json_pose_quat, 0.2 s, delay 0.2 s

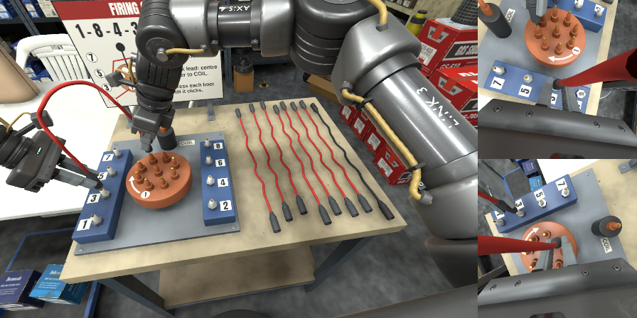R 551 137 149, 8 39 -92, 98 -20 0, 17. L 478 260 125, 5 -57 -82, -100 -6 -2, 18. Base. Head -10 48. Camera 128 -14 512, 66 -12 -74, -18 -98 0
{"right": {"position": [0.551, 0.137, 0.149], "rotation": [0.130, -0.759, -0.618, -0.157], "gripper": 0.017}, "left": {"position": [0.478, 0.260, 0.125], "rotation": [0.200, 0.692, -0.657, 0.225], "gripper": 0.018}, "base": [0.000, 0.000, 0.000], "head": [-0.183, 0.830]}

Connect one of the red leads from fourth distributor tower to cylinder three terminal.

{"right": {"position": [0.551, 0.139, 0.148], "gripper": 0.000}, "left": {"position": [0.476, 0.261, 0.124], "gripper": 0.000}}
